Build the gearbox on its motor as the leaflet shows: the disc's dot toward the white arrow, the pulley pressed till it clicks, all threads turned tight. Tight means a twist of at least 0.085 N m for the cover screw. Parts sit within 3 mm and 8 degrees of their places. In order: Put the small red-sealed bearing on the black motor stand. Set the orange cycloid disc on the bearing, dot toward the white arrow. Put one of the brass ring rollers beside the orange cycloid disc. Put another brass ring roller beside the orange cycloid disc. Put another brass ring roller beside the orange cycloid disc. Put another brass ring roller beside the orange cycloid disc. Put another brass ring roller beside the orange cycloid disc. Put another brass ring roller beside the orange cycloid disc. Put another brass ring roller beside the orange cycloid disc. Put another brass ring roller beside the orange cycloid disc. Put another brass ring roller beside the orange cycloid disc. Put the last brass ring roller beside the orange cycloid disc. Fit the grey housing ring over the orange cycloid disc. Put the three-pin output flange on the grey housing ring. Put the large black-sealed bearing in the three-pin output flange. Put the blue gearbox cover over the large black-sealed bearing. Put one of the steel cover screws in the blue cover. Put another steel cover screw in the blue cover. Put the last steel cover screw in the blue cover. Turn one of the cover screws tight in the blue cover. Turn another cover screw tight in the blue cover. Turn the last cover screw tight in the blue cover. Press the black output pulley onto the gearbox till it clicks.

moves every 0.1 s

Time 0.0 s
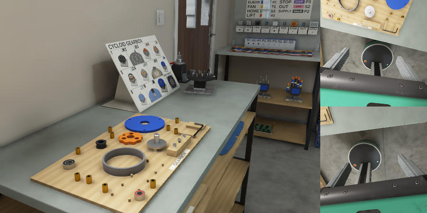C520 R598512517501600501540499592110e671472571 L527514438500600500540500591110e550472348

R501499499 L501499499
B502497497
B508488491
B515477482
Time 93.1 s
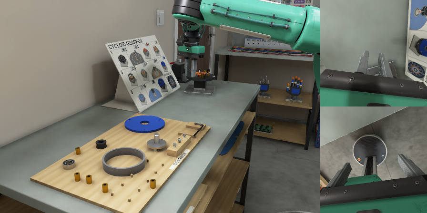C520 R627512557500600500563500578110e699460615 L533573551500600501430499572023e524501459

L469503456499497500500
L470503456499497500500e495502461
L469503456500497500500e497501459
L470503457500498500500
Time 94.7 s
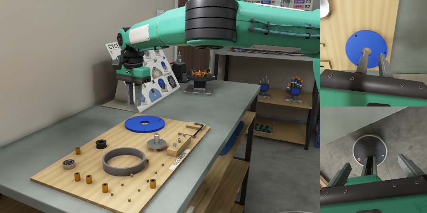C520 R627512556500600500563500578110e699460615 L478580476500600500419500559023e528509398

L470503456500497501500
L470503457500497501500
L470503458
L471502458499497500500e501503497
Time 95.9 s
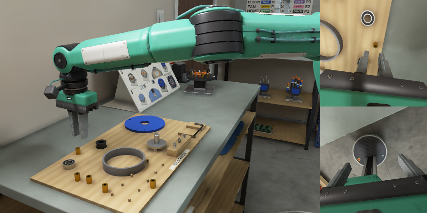C520 R627512556500600500563500578110e699460615 L445588431500600500414500550023e530516394

L496511493
L499507498
hold
L502499500
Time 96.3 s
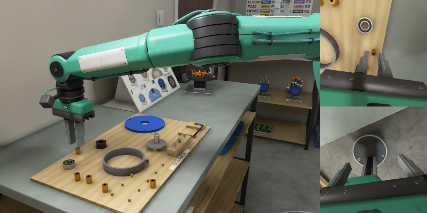C520 R627512556500600500563500578110e699460615 L443592429500600500414500551023e529518395

hold
hold
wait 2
L502498501
L502498502
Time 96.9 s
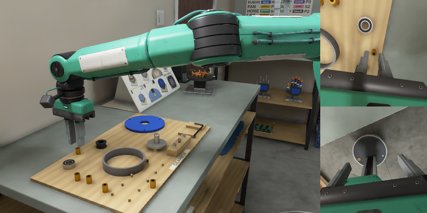C520 R627512556500600500563500578110e699460615 L444592429500600500414500550023e529518395

L502498501
hold
hold
L502503501
L501508501
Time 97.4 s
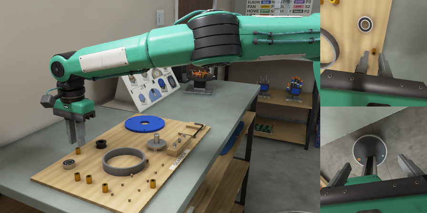C520 R627512556500600500563500578110e699460615 L444593429500600500414500550023e529518395

L501510501
L501509501
L501505500
L502500500
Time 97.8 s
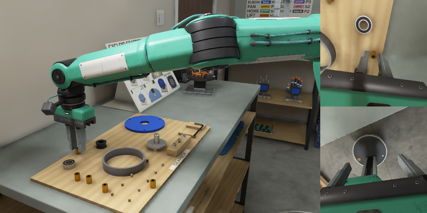C520 R627512556500600500563500578110e699460615 L444597430500600500414500550023e528519396

hold
hold
L501499500
L501499500500500500477
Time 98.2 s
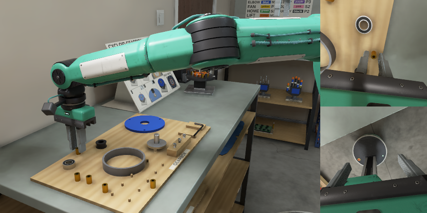C520 R627512556500600500563500578110e699460615 L444597430500600500414500550023e529519396

hold
hold
hold
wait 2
L501489500
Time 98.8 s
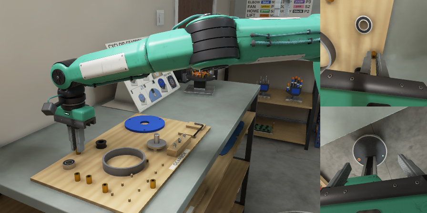C520 R627512556500600500563500578110e699460615 L444597430500600500414500550012e528519396

L502479501
L504475503
L508477508
L517481521e501491497
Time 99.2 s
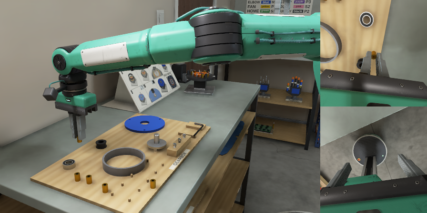C520 R627512556500600500563500578110e699460615 L446588432500600500414500550012e530516394

L526485535e502489497
L531488542
L533491543
L533493543
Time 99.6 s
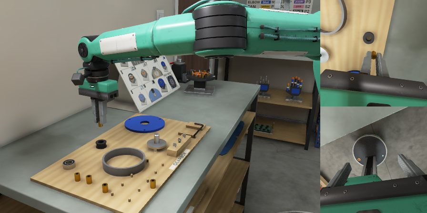C520 R627512556500600500563500578110e699460615 L459583450499600500414500550012e531513392

L533494543
L533494543
L532493544e494493514
L533493545e493492517
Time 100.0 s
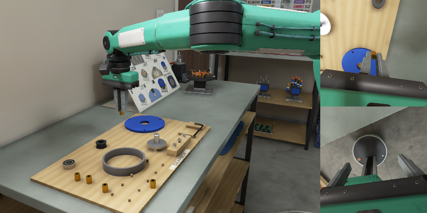C520 R627512556500600500563500578110e699460615 L472581469499600500414500550012e530511395

L533493544e493493518
L532494542e492494521
L533493543
L533493543
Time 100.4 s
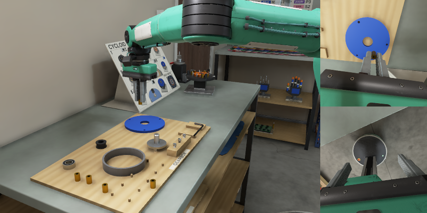C520 R627512556500600500563500578110e699460615 L486579487499600500414500550012e527508403

L532493543
L532493543
L533494544e493490534
L533494544
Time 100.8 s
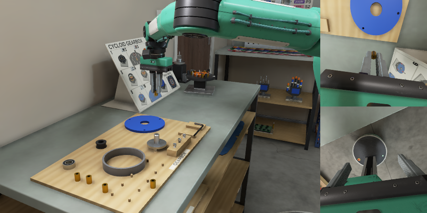C520 R627512556500600500563500578110e699460615 L500576506500600500414500551012e523505415

L532493543
L533494543
L533493543
L532493542e499494541
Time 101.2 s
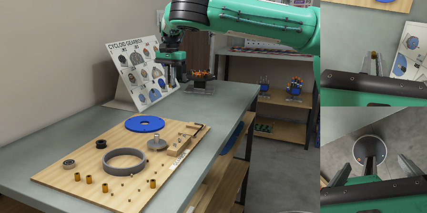C520 R627512556500600500563500578110e699460615 L514574525500600500414500550012e522502431

L533493543e501493543
L532493543e503494544
L532494542e505496544
L532494543e507497545
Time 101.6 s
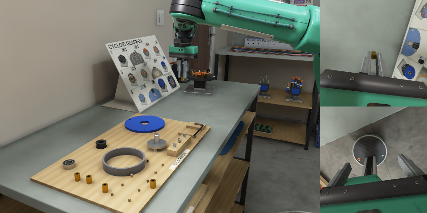C520 R627512556500600500563500578110e699460615 L528572544500600500414500551012e523499450

L532494543e509499546
L533494543e512498546
L532494542
L532494542
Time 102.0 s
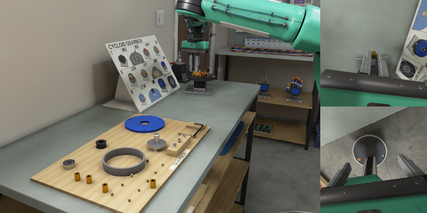C520 R627512557500600500563500578110e699460615 L541569563500600499414500551012e528498470

L532495541
L532495542
L531496542
L529498538
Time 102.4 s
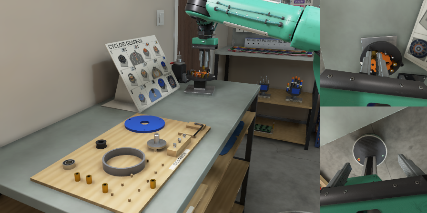C520 R627512557500600500563500578110e699460615 L555568581500600499414501551012e537499489

L526500533
L520504525
L514508518
L507509509
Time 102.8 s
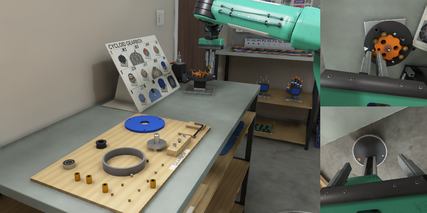C520 R627512557500600500563500578110e699460615 L563571592500600499414501551012e545502500

L502507502
L500503498
hold
hold
hold
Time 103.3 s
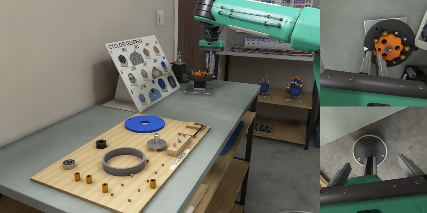C520 R627512557500600500563500578110e699460615 L563572592500600500414500551012e545503501

hold
hold
L499500497
hold
hold
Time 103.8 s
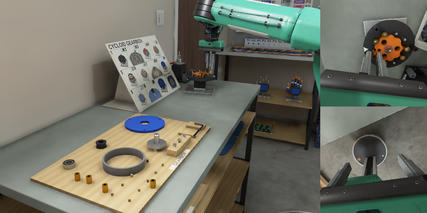C520 R627512557500600500563500578110e699460615 L563573592500600500414500551012e545503501

hold
hold
L501502498e502498502
L501504498e502500503
L500504499
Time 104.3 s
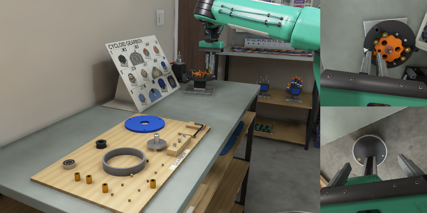C520 R627512557500600500563500578110e699460615 L563574592500600500414500551012e545502501

L500505498
L500505498
L501504498
L500504498
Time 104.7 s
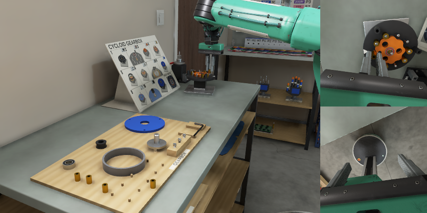C520 R627512557500600500563500578110e699460615 L563576592500600500414500551012e545504501

L500504499
L500504499
L500504499
L500504498
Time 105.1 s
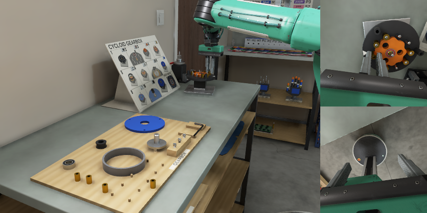C520 R627512557500600500563500578110e699460615 L563578592500600500414500551012e545505502

L500504498
hold
hold
L500500499500499500510
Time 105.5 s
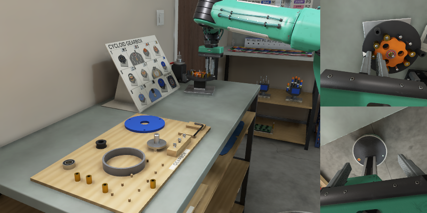C520 R627512557500600500563500578110e699460615 L563579592500600500414500551012e545506502

L500500499500499500507
hold
hold
L501498498
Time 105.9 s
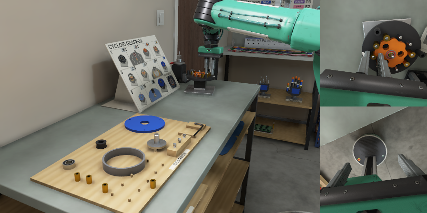C520 R627512557500600500563500578110e699460615 L563580592500600500413500550019e545506502

L501491498
L500482498
L498480492
L495483483500500500504
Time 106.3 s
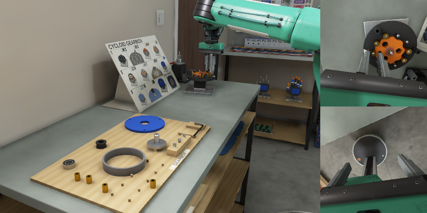C520 R627512557500600500563500578110e699460615 L563574591500600500413500550019e544503500

L490490468
L486495456500499500500
L484498449
L484500446500499500500
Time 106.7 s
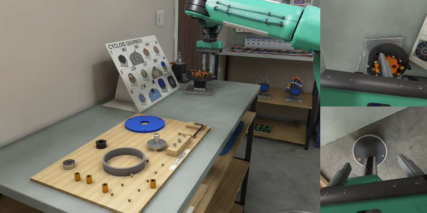C520 R627512557500600500563500578110e699460615 L557572574500600500413500549023e534499485

L484501447500499500500
L484502447500498500500e482496453
L484503447499498499500e485497453
L484503447499498499500e487499451
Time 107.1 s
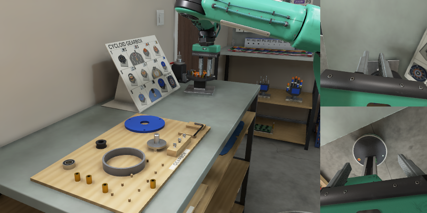C520 R627512557500600500563500578110e699460615 L550573551500600501412499547023e526497463

L484503447500498500500
L484504447499498500500
L484503447499498500500
L484503448
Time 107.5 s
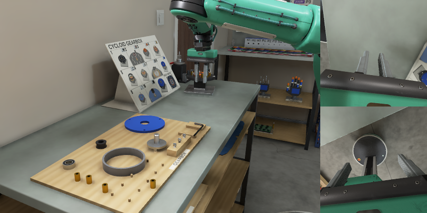C520 R627512556500600500563500578110e699460615 L543574529500600501410499545023e522498440

L484503447500498500500e501504447
L485503448
L485503448499498500500
L485503448
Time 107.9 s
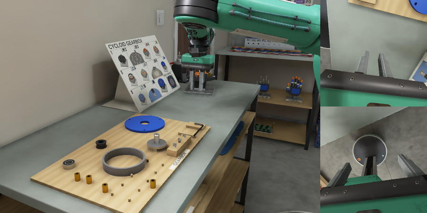C520 R627512556500600500563500578110e699460615 L535576506500600501409499542023e524501416

L485503448500499500500
L485503448500498499500e518512447
L484503448e521512449
L485503448499499500500e523515451
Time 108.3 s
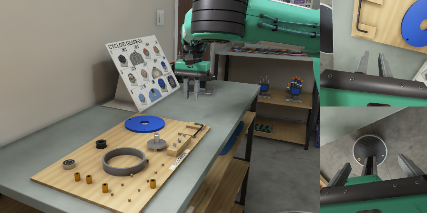C520 R627512556500600500563500578110e699460615 L528578484500600501408500540023e532506392

L485503448499498501500
L485504448
L485503449499499500500
L484503448499498500500
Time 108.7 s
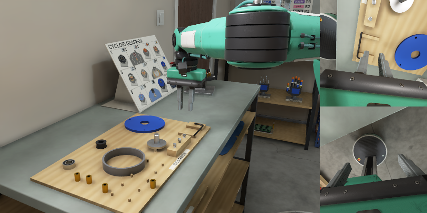C520 R627512556500600500563500578110e699460615 L521580461500600501408500538023e545515371

L485503449
L485503449500499500500
L485503449500498500500
L485503449e531518478
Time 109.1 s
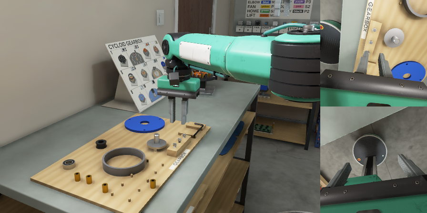C520 R627512556500600500563500578110e699460615 L514581439500600501407500536023e560524357

L485503449499498500500e529519481
L485502449
L485503450499498500500
L485503451
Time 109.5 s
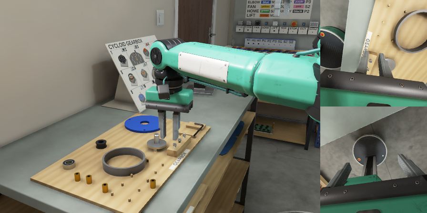C520 R627512556500600500563500578110e699460615 L507583417500600501406500533023e572531350

L487503456499498501500e516509493
L489502464500498501500e513510495
L491504468
L492506471
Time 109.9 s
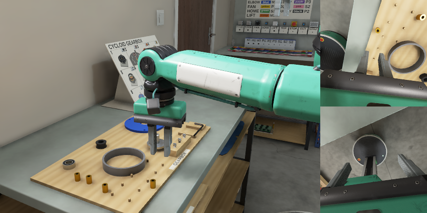C520 R627512556500600500563500578110e699460615 L501585400500600501405500531023e579535347

L493511474
L494514478
L497514486
L499510495e499503501
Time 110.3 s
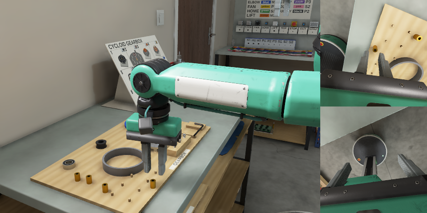C520 R627512556500600500563500578110e699460615 L498591390500600501405500531023e581535346

L501505499
hold
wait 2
L501499500
hold
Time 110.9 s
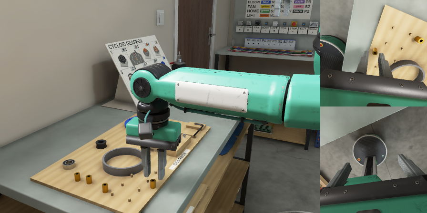C520 R627512556500600500563500578110e699460615 L498592390500600501405500531023e581536346

L502499502
hold
hold
hold
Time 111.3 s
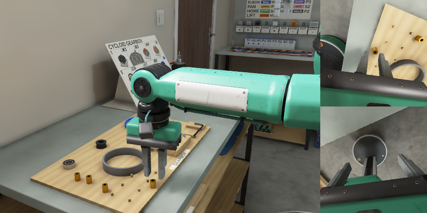C520 R627512556500600500563500578110e699460615 L498592390500600501405500531023e581536346

L499503499
L498507498
L499508498
L500508499
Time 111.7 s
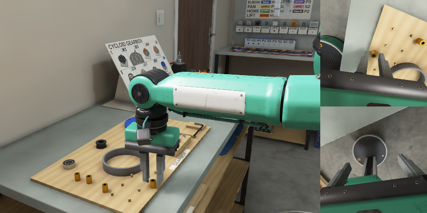C520 R627512556500600500563500578110e699460615 L497596390500600501405500531023e580535346

hold
hold
L501499500500500500477
hold
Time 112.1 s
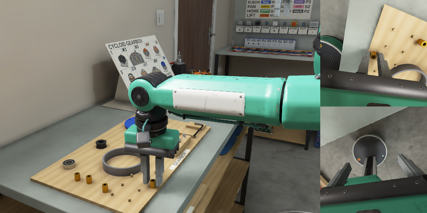C520 R627512556500600500563500578110e699460615 L497597390500600501405500531012e580535347

hold
hold
hold
hold
L502489500
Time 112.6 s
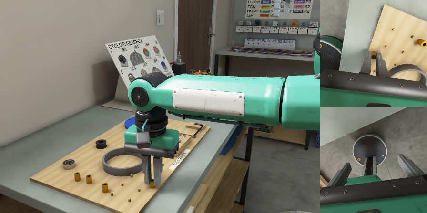C520 R627512556500600500563500578110e699460615 L497597390500600501405500531011e580535347

L502479501
L502476504e498501501
L503477510e496502502
L506480526499499500500e492498503
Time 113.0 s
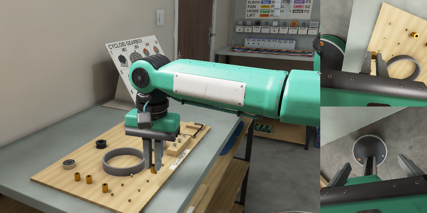C520 R627512556500600500563500578110e699460615 L498587393500600501405500531011e580535347

L510484541e485493506
L512487550500499500500e481491508
L513490553501498500500e478489510
L513493553e475486512
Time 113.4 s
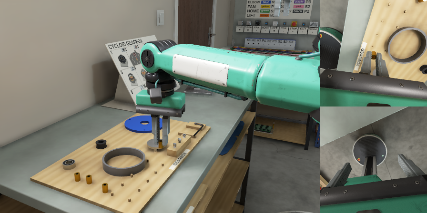C520 R627512556500600500563500578110e699460615 L503582414500600500404500529011e572532350

L513493551500499500500e473485515
L513493552e471484517
L512493552501499500500
L513494552501498500500
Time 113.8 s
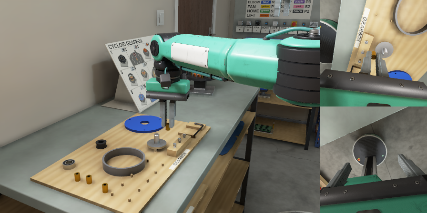C520 R627512556500600500563500578110e699460615 L508580437500600500404500527011e560525357

L513493552501497500500
L513494552
L513494552500498500500
L512495551e468477538
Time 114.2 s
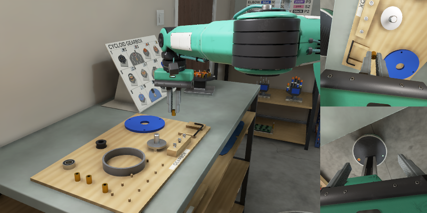C520 R627512556500600500563500578110e699460615 L513578460500600500403500524011e546516370

L512494553501499500500e469475543
L512493552501498501500e472479544
L513494551500498501500e474483546
L513494552e476484548
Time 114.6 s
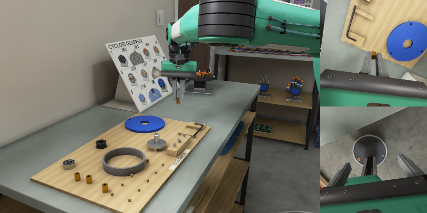C520 R627512556500600500563500578110e699460615 L518576482500600499402500522011e533507389

L512495551501499500500e479486551
L512494552501498500500e482488552
L513494552e485488553
L513494551501499500500e489488553
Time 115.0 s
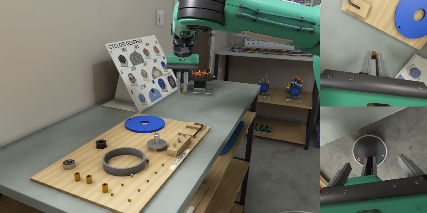C520 R627512556500600500563500578110e699460615 L523574505500600500402500520011e525501411

L513494552501498501500e491492554
L512495552e494494554
L512495551500499500500
L512494551500498500500
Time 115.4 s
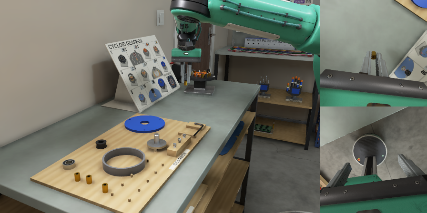C520 R627512556500600500563500578110e699460615 L528572528500600499401500517011e523497434

L512494551
L512495551501499500500
L512495551501499500500e508499552
L512495552501498501500e511500552
